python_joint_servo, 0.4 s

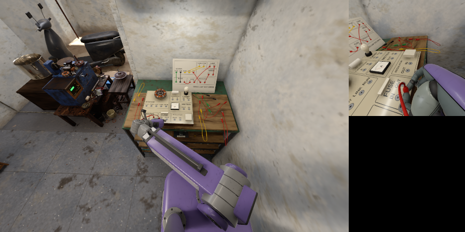R joints -53 79 17 -48 -86 168, 497 304 955, 70 12 -70, 0 -99 -17, 0, tips 19 38 104, 19 59 104, 7 32 69, -8 28 65, -17 31 56. Torso joints 697. Base. Head 2 55. Camera 28 175 1666, 58 2 -82, 4 -100 0
arm.servo_j([-0.921, 1.385, 0.017, -0.843, -1.502, 2.934])
arm.gripper.move(0.000)
arm.move_thumb(0.019, 0.038, 0.104)
arm.move_index(0.019, 0.059, 0.104)
arm.move_middle(0.007, 0.032, 0.069)
arm.move_ring(-0.008, 0.028, 0.065)
arm.move_little(-0.017, 0.031, 0.056)
torso.move(0.697)
base.move(0.000, 0.000, 0.000)
head.move(0.038, 0.953)

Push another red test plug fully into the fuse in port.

arm.servo_j([-0.914, 1.386, 0.021, -0.845, -1.505, 2.919])
arm.move_thumb(0.020, 0.043, 0.100)
arm.move_index(0.020, 0.053, 0.101)
arm.move_middle(0.007, 0.032, 0.070)
arm.move_ring(-0.008, 0.029, 0.063)
arm.move_little(-0.016, 0.030, 0.057)
